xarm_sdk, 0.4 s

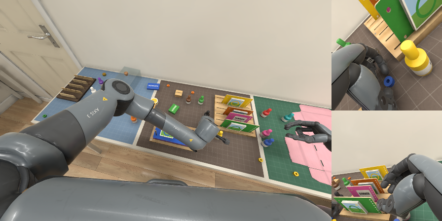R 376 -498 159, 24 81 -54, 97 -24 8, 21, tips 16 28 124, 25 66 124, 6 66 125, -13 40 67. L 433 -193 2, 0 0 -100, -94 34 0, 15, tips 17 -25 107, 26 -68 109, 6 -44 75, -13 -40 67. Base. Head 4 56. Camera 121 5 640, 56 4 -83, 7 -100 0
right.set_servo_cartesian([376.3, -498.3, 159.5, 171.5, -56.9, 83.4])
right.set_gripper_position(184)
right.move_thumb(16.4, 28.4, 123.8)
right.move_index(25.2, 65.7, 124.5)
right.move_middle(5.6, 65.7, 124.7)
right.move_ring(-13.1, 40.2, 66.7)
left.set_servo_cartesian([433.5, -193.1, 2.3, 179.7, 0.2, -110.0])
left.set_gripper_position(133)
left.move_thumb(17.0, -24.6, 107.4)
left.move_index(25.9, -68.2, 109.0)
left.move_middle(5.6, -44.0, 74.6)
left.move_ring(-13.1, -40.1, 66.7)
base.move(0.0, 0.0, 0.0)
head.move(3.9, 56.0)

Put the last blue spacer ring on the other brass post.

right.set_servo_cartesian([376.2, -498.3, 159.5, 171.5, -56.9, 83.4])
right.set_gripper_position(185)
right.move_thumb(16.5, 28.3, 123.8)
right.move_index(25.5, 66.4, 124.4)
right.move_middle(5.6, 65.7, 124.9)
right.move_ring(-13.1, 40.2, 66.8)
left.set_servo_cartesian([433.6, -193.3, -5.3, 179.8, 0.1, -110.0])
left.set_gripper_position(138)
left.move_thumb(17.1, -24.6, 107.4)
left.move_index(25.3, -68.3, 108.9)
left.move_middle(5.6, -44.3, 74.6)
left.move_ring(-13.1, -40.1, 66.8)
